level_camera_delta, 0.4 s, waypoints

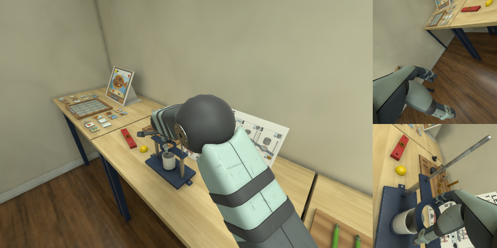R -79 430 555, 5 100 1, 0 -1 100, 74, tips 13 -6 105, 20 81 106, 5 81 106, -9 36 47. L -429 315 67, 1 100 0, 63 -1 -78, 72, tips 12 3 105, 20 -82 105, 6 -81 105, -8 -34 55. Base. Head -34 30. Camera 1421, 0 51 86, 100 0 0

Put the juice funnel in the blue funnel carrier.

R500498500500500500506t500498499i500507500m500507500r500497508 L500500500500500500501i500500500m500501500r500500499 B500500500 E500500
